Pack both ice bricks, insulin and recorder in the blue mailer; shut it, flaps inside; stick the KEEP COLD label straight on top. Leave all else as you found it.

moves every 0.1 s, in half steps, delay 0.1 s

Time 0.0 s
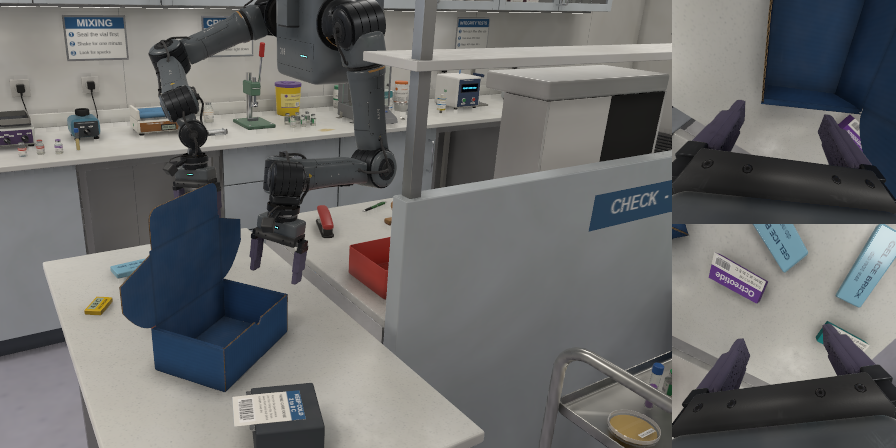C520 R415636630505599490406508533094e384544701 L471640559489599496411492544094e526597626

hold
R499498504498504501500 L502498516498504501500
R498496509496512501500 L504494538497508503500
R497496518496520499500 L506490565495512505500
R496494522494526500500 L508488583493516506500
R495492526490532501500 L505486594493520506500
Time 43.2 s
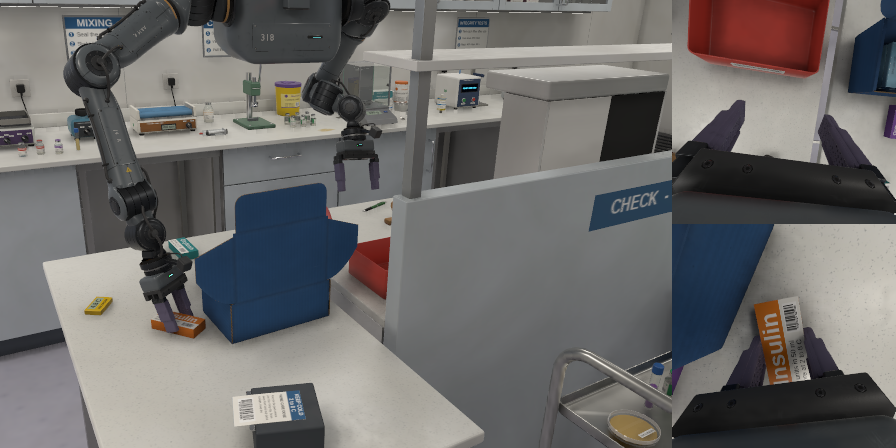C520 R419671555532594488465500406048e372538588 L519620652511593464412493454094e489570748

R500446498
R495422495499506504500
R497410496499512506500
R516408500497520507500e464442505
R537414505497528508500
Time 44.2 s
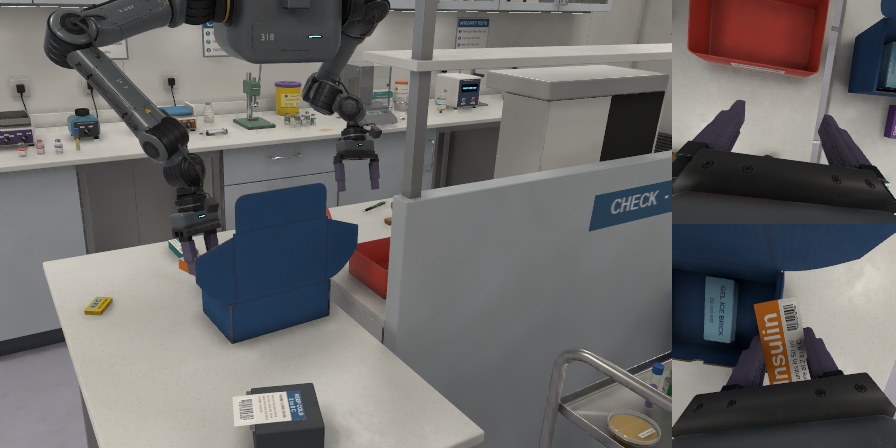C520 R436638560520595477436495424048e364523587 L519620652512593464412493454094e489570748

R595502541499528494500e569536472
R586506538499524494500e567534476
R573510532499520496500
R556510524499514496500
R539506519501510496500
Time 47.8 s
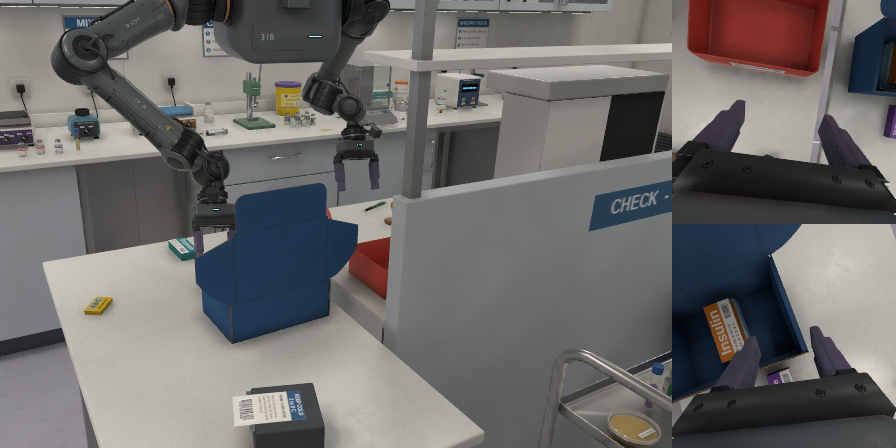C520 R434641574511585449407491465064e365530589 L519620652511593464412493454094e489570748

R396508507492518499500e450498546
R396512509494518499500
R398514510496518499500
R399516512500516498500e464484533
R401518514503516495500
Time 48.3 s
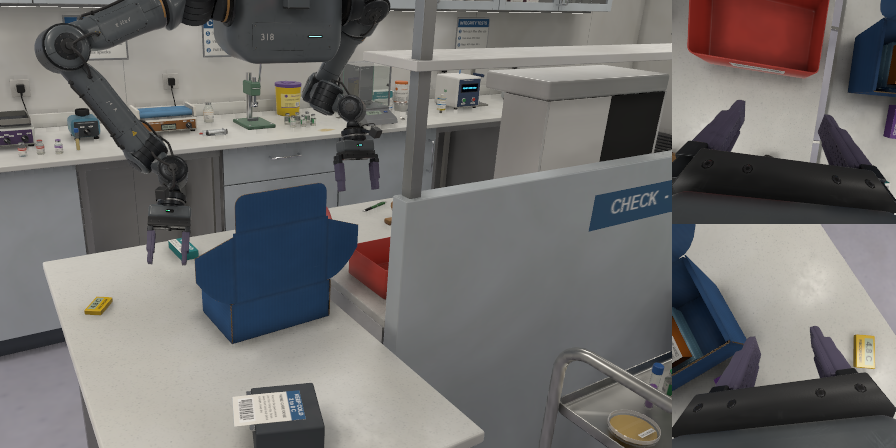C520 R405644576502581441402491483064e352528599 L519620652511593464412493454094e489570748

R399522516505516495500
R404522520507516495500
R406524523507514493500
R414522522507512493500
R426520523509510495500
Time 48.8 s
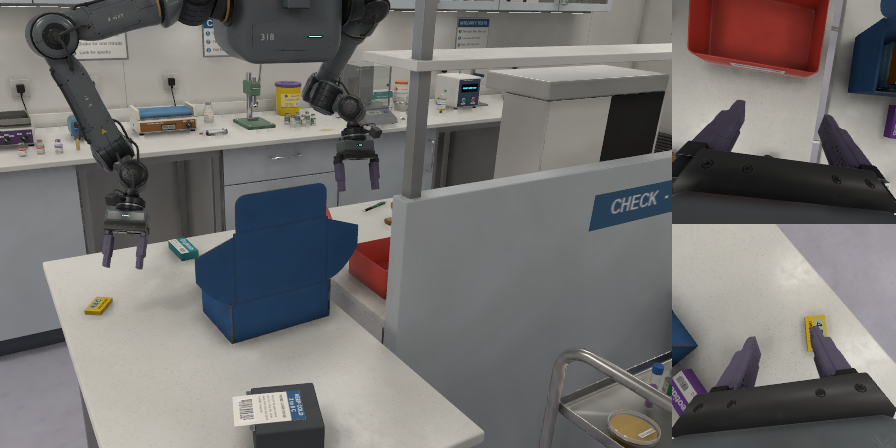C520 R380649580498583445400496497064e345522607 L519620652511593464412493454094e489570748

R444516518508508497500
R461512512504506497500
R483506507
hold
R500500500
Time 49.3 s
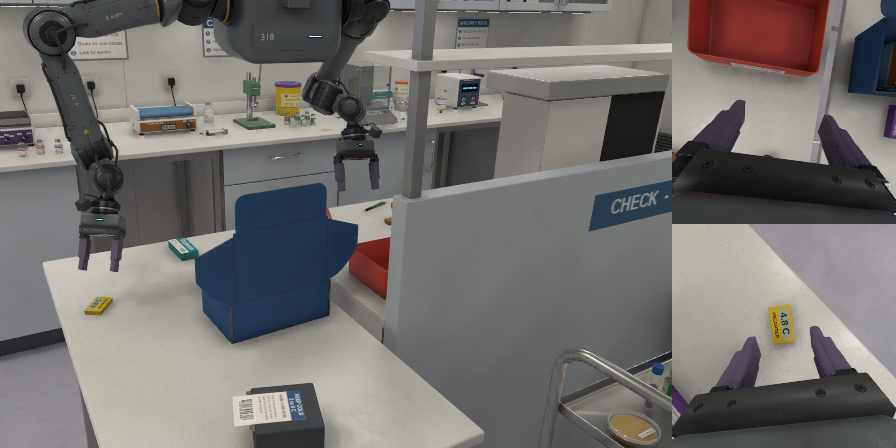C520 R364653585498586450400500504064e343520609 L519620652511593464412493454094e489570748

hold
R502504498500500500497
R504522485
R507540475
R510552468502502500500
R507556467502502500497
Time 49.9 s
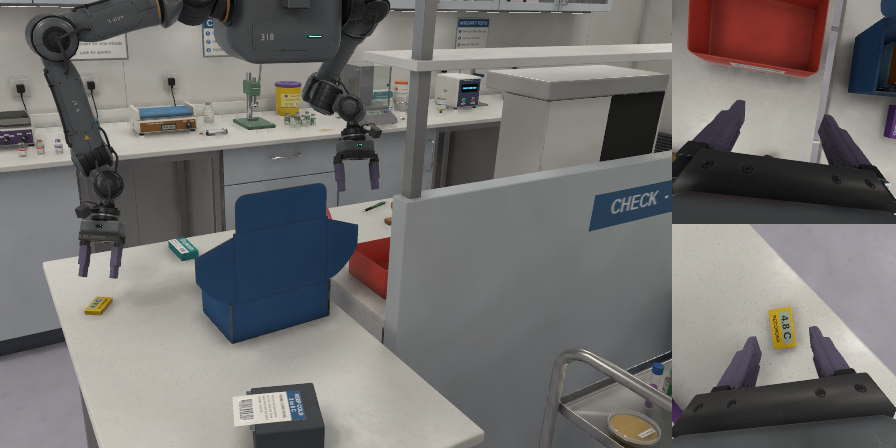C520 R364658582498586450400500504061e345524607 L519620652512593464412493454094e489570748

R504548469
R501536480
R498524488
R499514492
R499506496
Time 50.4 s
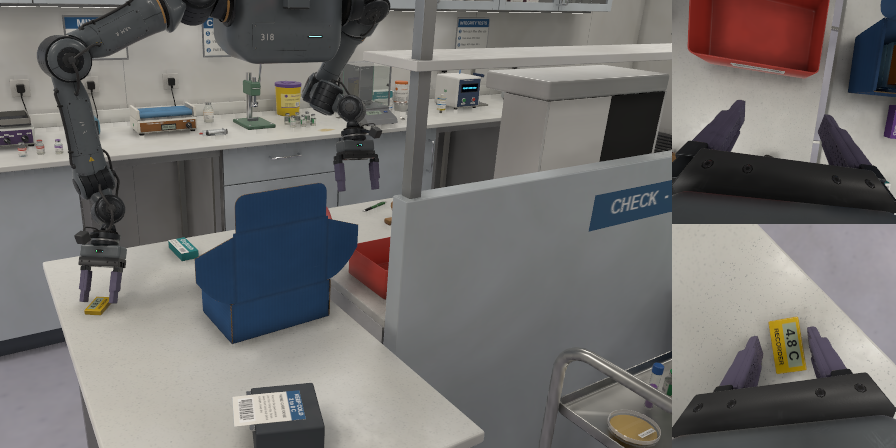C520 R365670575498587450400500505058e352534604 L519620652512593464412493454094e489570748

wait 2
R500500500500500500460
R500500500500500500460
R500500500500500500460
hold
R500500500500500500460
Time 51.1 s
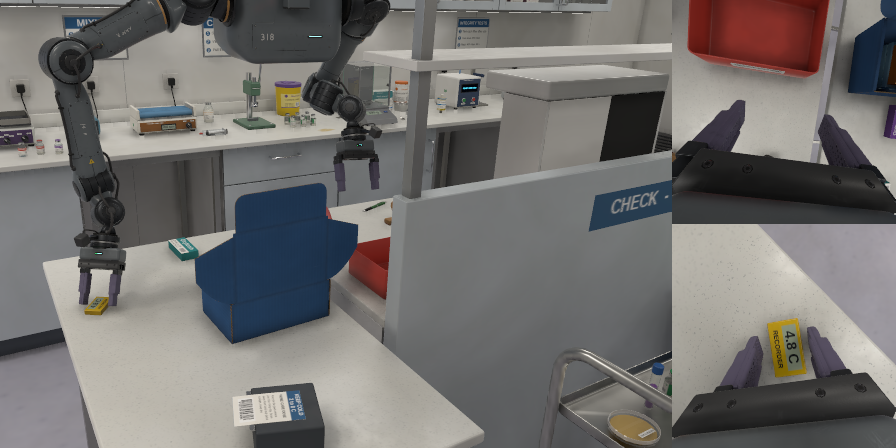C520 R365671574498587450400500505052e352535604 L519620652511593464412493454094e489570748

R500500500500500500461
hold
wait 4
R502474500
R506448499
R522434499498494500500
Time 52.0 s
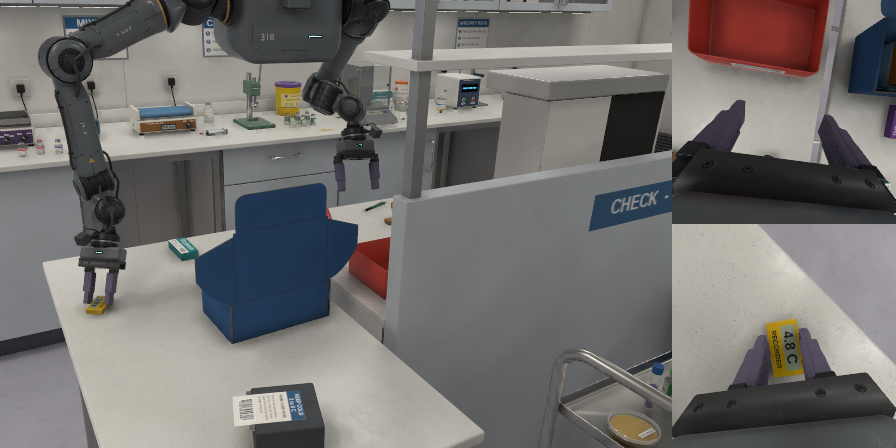C520 R366669575498587450400500505039e351533604 L519620652512593464412493454094e489570748

R547432503496486501500
R574442506496480501500
R594456505496476499500e501486492
R603466501496474499500
R605470499496474499500
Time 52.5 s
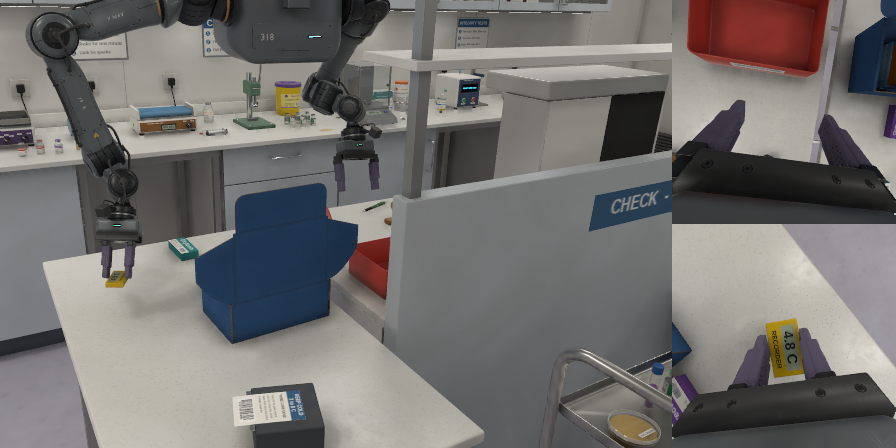C520 R381652576504585448400500491039e346522605 L519620652511593464412493454094e489570748

R603472499496476499500
R605472497496478499500
R605476497498478500500
R602478496500480500500
R604480493500482498500
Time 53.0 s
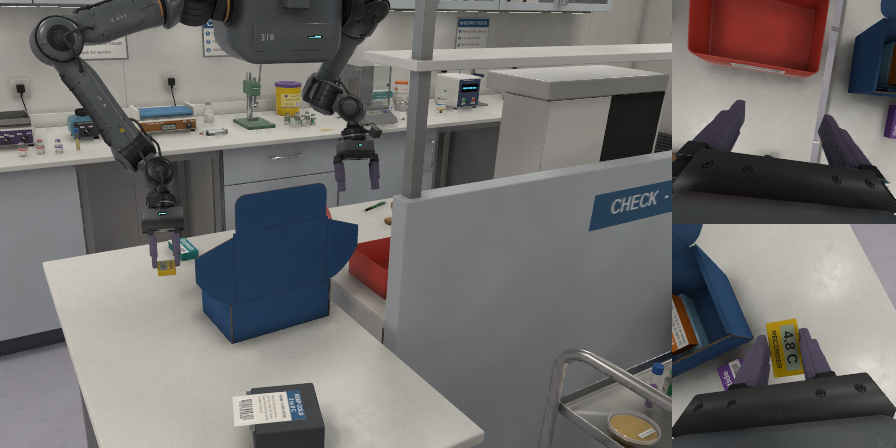C520 R407645575516584447404500471039e350525601 L519620652512593464412493454094e489570748

R604482493500482498500
R604484493502484500500e547520463
R604486493504486501500
R606488491504488501500
R602492494504490501500
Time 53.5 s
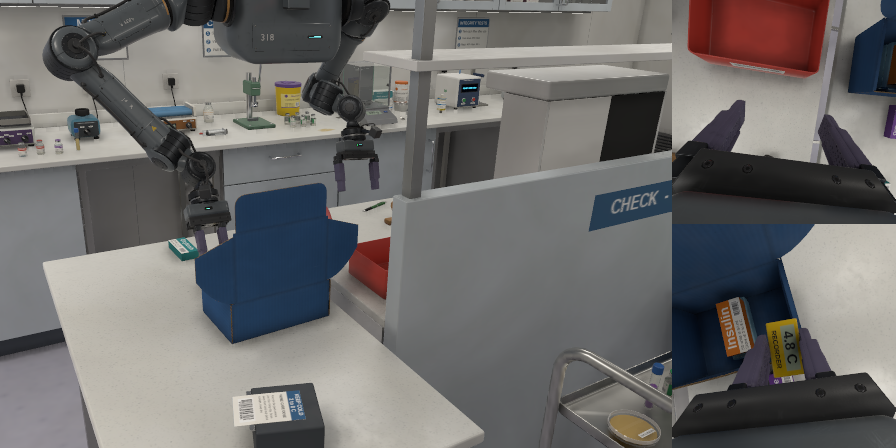C520 R439640573525584452411500454039e361530592 L519620652512593464412493454094e489570748

R592496495505490503500
R580498497505492503500
R562500497504494501500
R542500500502496502500
R520500501
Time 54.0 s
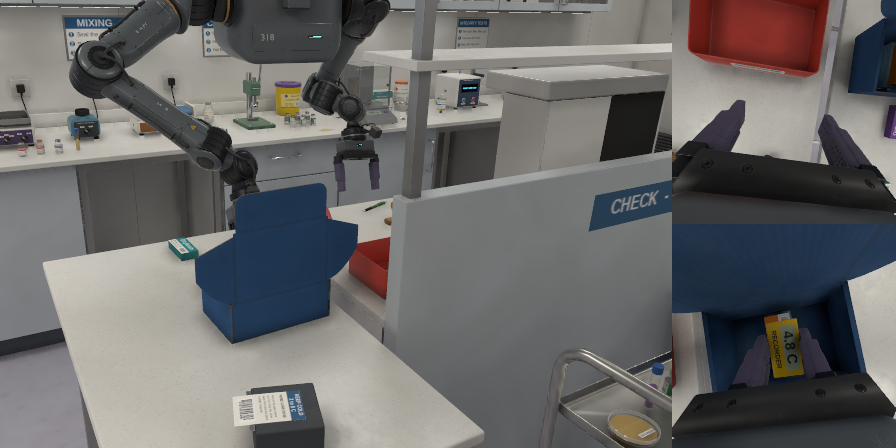C520 R463639572527586457415500447039e376537585 L519620652512593464412493454094e489570748

R506500501
R500500500
hold
R500502500
R500518502
R500538502
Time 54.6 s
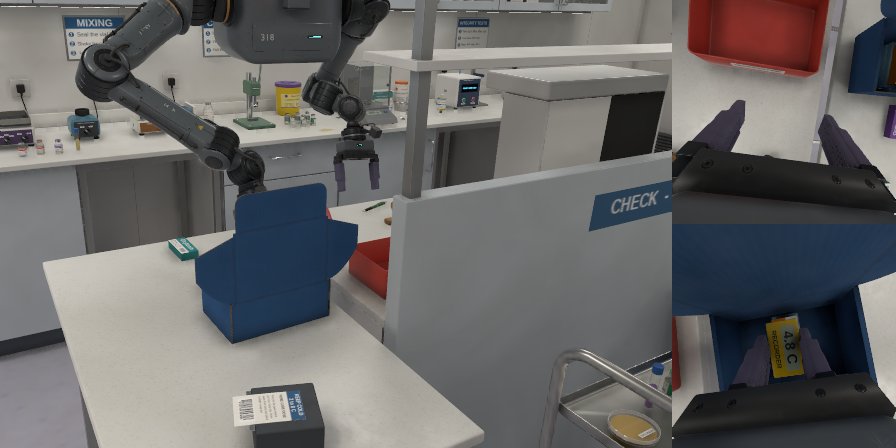C520 R466639572527587458416500446039e379538584 L519620652511593464412493454094e489570748

R500548502500498500500
R502548502
R500544502
R500536502
R500530500
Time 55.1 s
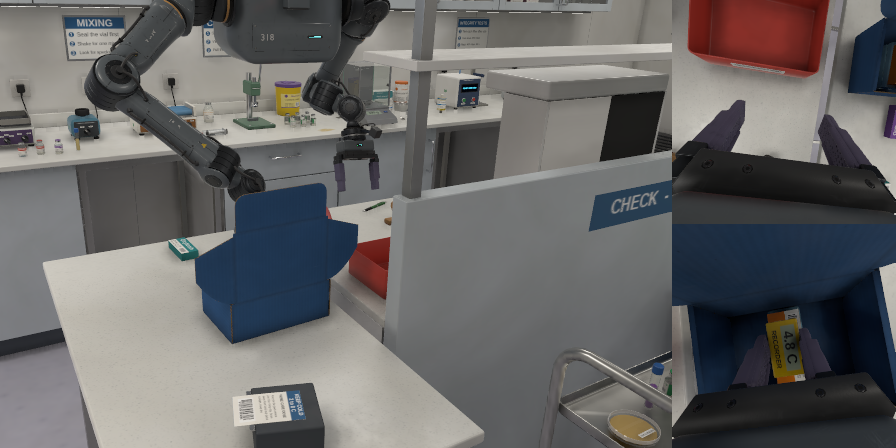C520 R466651573527587458416500445039e383544586 L519620652512593464412493454094e489570748

R500524500500500500515
R500514502
hold
hold
hold
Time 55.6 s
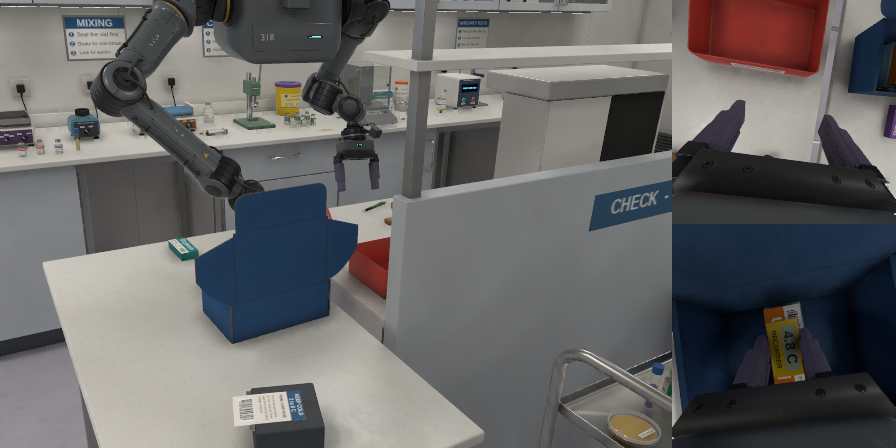C520 R466656573527587458416500445039e386547586 L519620652511593464412493454094e489570748

hold
hold
hold
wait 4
L500500498
L501496490498506498500
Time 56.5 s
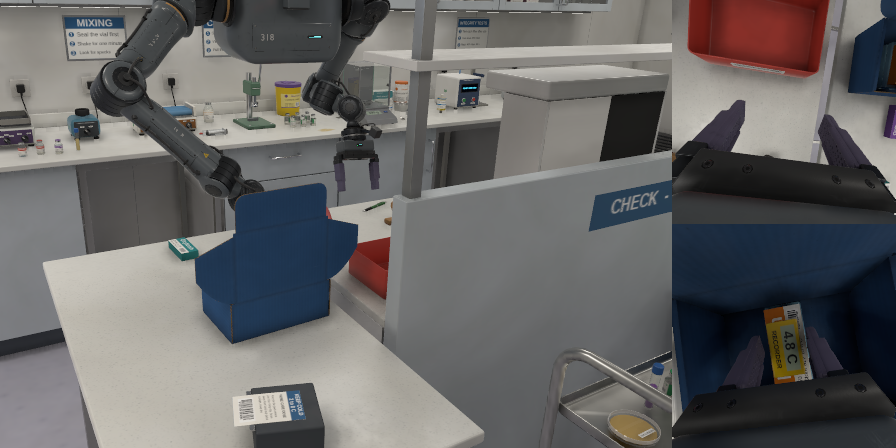C520 R466656573527587458416500445054e386547586 L519620652512593464412493454094e489570748

L500492472495514495500
L499486454490522489500
R500500498 L497480434486532486500
L495472420483542480500
L489464407480550475500
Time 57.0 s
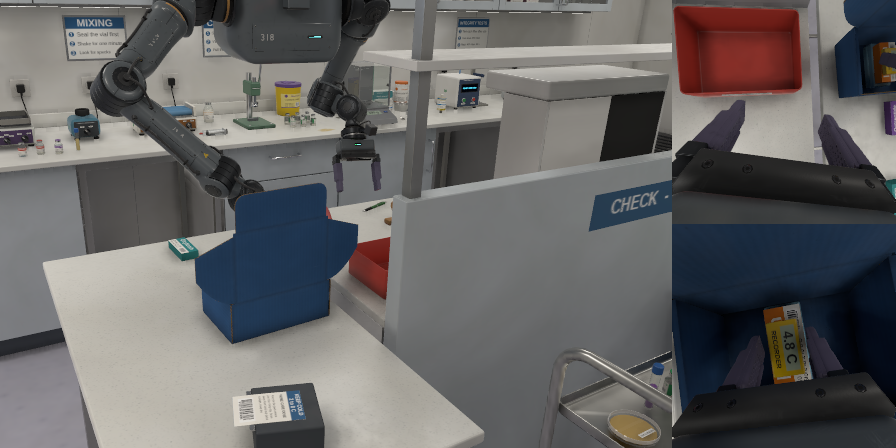C520 R466656573527587458416500445054e386547586 L519617639511588454403499474094e493573745

L479456398478558471500
L469450395477564465500
L459446395476570459500e567530458
L447446400475576455500e576526455
L439450412477580449500e580522452
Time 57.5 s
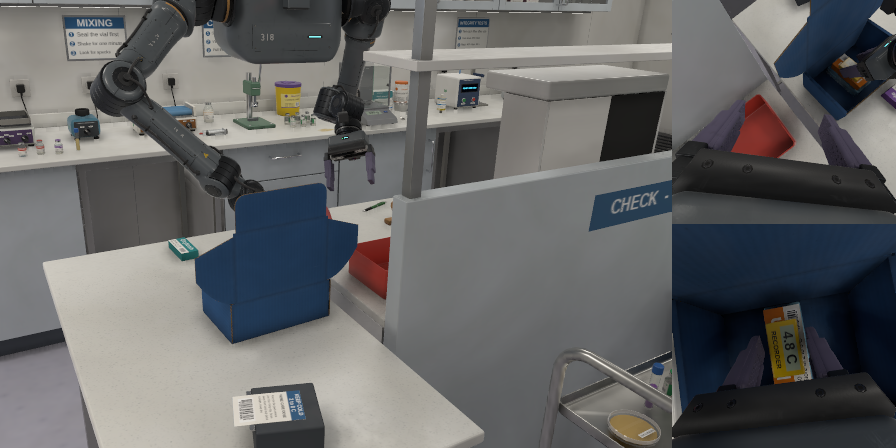C520 R466656573527587458416500445054e386547586 L512605614505575434407528524094e508581734

L433458425478582445500e581518446
L433470439479582440500e585512443
L437482454481584438500e587504441
L445498469485582436500e585496441
L460516486488580433500e583488442
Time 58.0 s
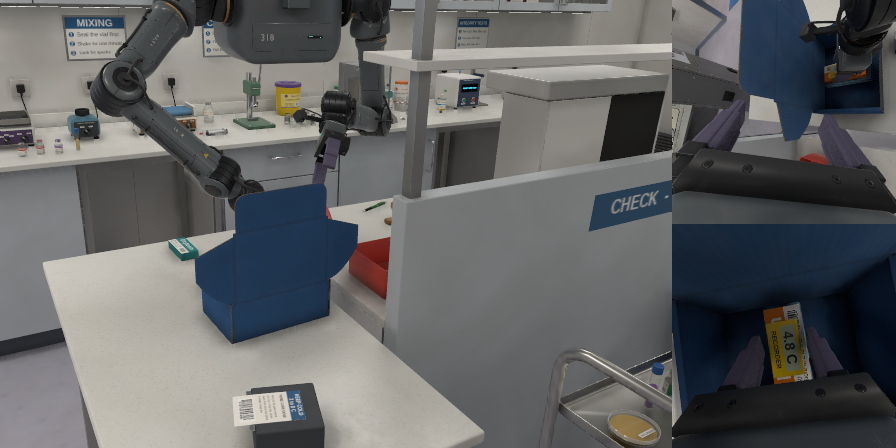C520 R466656573527587458416500445054e386547586 L494595593485563424484574565094e531586718

L477530495492576432500e583482444
L500542502495572434500e579476444
L521548507499566436500e576470449
L538550513503560437500e568466454
L555548514506554441500e563464459
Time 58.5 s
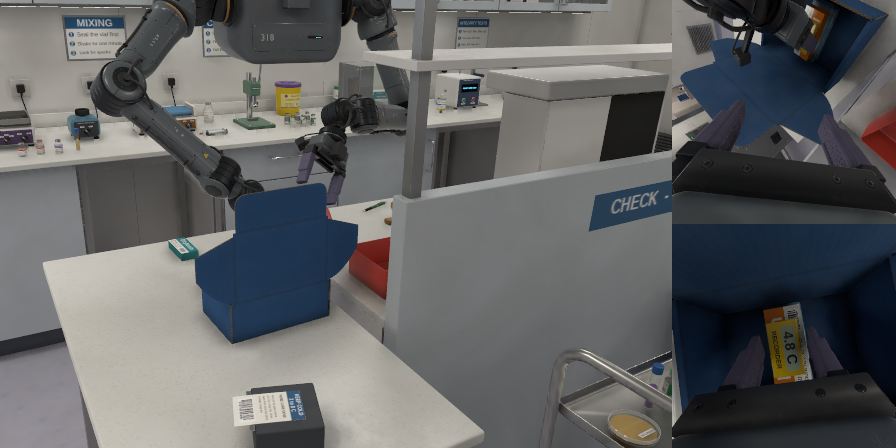C520 R466656573527587458416500445054e386547586 L493605593479572434569559542094e554580702

L566544513506548445500e555464464
L572536512509542450500e548466467
L572528512510534458500e540468472
L568522510509528464500e533472477
L560516508508522471500e526476482
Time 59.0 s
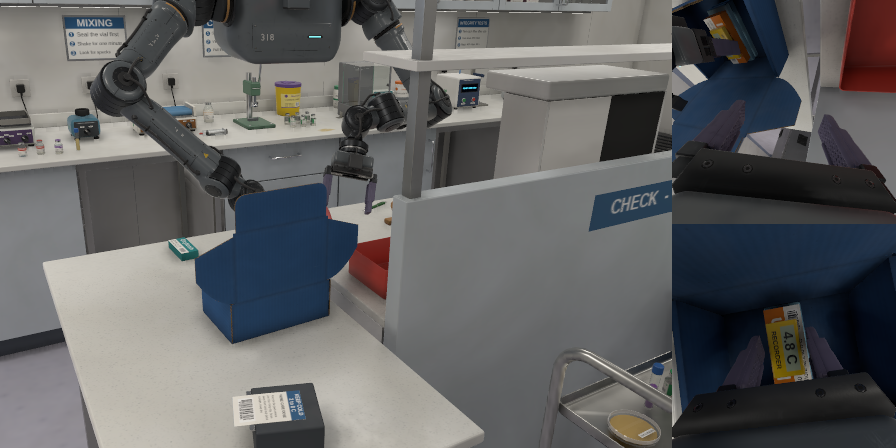C520 R466656573527587458416500445054e386547586 L511615596492583446598516509094e570570693

L545510506507516477500e518482485
L531506504506510485500e511488490
L514504502503504493500
hold
L500500500
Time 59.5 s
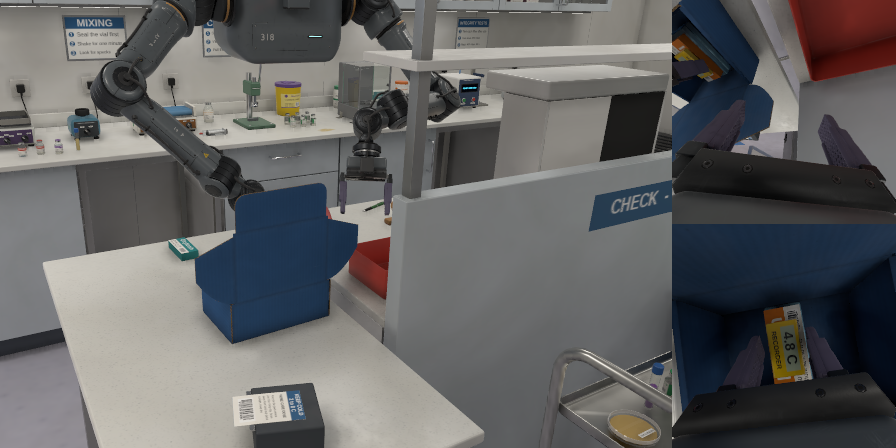C520 R466656573527587458416500445054e386547586 L521617598499587450600500498094e575565690

L500500500500500500500
hold
R500492500 L500500500500500500460
R500468500 L500498500500500500460
R495446495500498500500 L500498500500500500460
R484430486500492502500e464452487 L500500500500500500460
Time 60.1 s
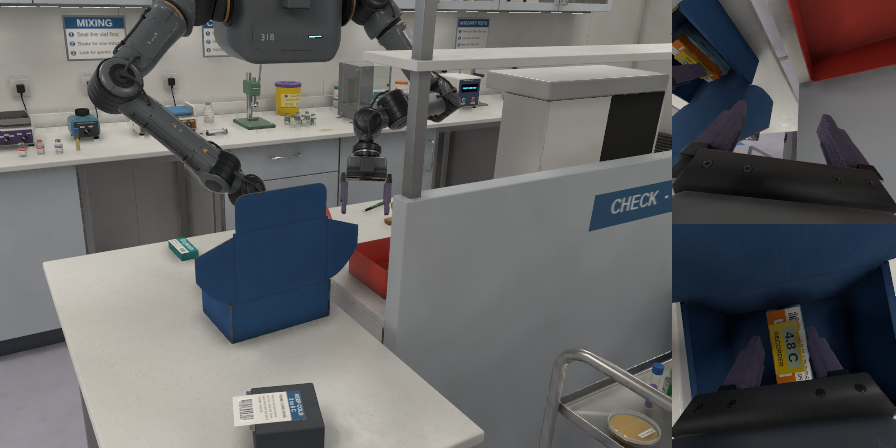C520 R466651573528587458416500445054e384545586 L521617598499587450600500498083e575565690

R470428476503484504500 L497500496500502500460
R456438464503474506500 L494496487500510500473
R447450457501466506500 L493492481500518500500
R448456459501466506500 L493490477500526500500
R452458464503466506500 L492492475500530500500
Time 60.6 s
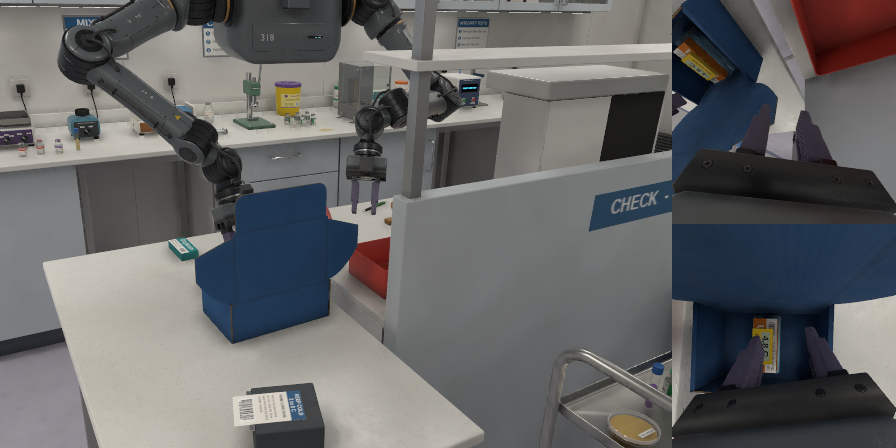C520 R455634564532588466431497428054e370530585 L519616595494587450599500488034e575564688

R457460468503466506500 L495496477500532500500
R459462469503466508500 L497496478500532500500
R464464475503464508500 L497498482500532500500
R468464476501466506489 L498498484500534500500
R473468480501466506500 L496498486500534500500
